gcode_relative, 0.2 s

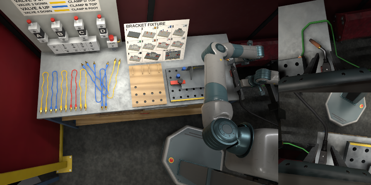R 503 -61 9, 1 -3 -100, -32 95 -3, 52. L 698 8 16, 21 6 -98, 34 -94 1, 48. Base. Camera -55 541 1199, 29 6 -96, 25 -97 2

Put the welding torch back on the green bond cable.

T1 G91 G1 X-0.7 Y5.8 Z31.4 A1.1 B-3.0 C0.4 S56.9
T2 G91 G1 X1.8 Y10.6 Z29.6 A0.0 B0.0 C0.0 S55.0
